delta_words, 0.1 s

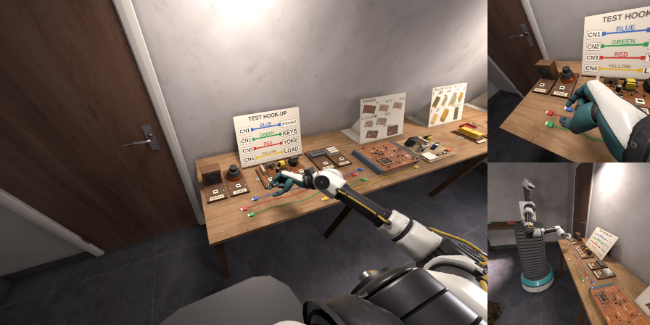R 124 553 419, -67 70 -24, -34 0 94, 12, tips 15 28 125, 15 66 126, 6 43 74, -10 40 66, -21 39 60. Base. Head -20 42. Camera 694, 0 68 73, 100 0 0

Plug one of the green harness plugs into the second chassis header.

R left 2 down 3 near 1 open 1t500500500i500501500m500500500l500500500
